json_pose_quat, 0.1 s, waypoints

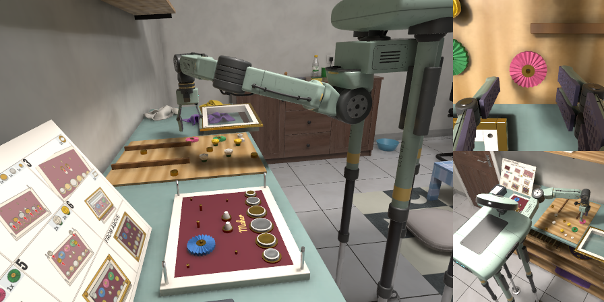R 714 -316 73, 0 0 -100, 100 -1 0, 65. Base. Camera 661 844 383, -7 -93 -35, -99 10 -5
{"arm": {"position": [0.714, -0.316, 0.073], "rotation": [0.000, -0.710, -0.704, 0.000], "gripper": 0.065}, "base": [0.000, 0.000, 0.000]}

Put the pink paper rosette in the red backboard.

{"arm": {"position": [0.714, -0.315, 0.054], "rotation": [0.003, -0.707, -0.707, 0.000]}}
